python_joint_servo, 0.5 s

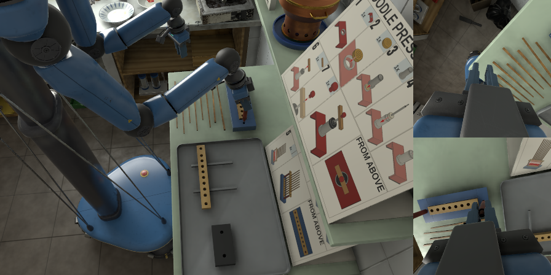R joints -20 13 94 -10 -90 27, 560 -76 138, 34 -5 -94, -14 -99 0, 14. L joints 12 -8 116 -1 -103 11, 392 287 108, 8 4 -100, 39 -92 0, 16. Torso joints 831. Base. Camera 278 -732 978, 11 55 -83, 97 -23 -2
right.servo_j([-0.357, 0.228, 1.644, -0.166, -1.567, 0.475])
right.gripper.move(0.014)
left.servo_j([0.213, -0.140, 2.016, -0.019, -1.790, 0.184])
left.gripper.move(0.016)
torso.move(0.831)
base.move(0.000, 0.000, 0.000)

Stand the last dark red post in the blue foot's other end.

right.servo_j([-0.360, 0.227, 1.612, -0.165, -1.533, 0.483])
right.gripper.move(0.000)
left.servo_j([0.215, -0.139, 2.014, -0.018, -1.789, 0.182])
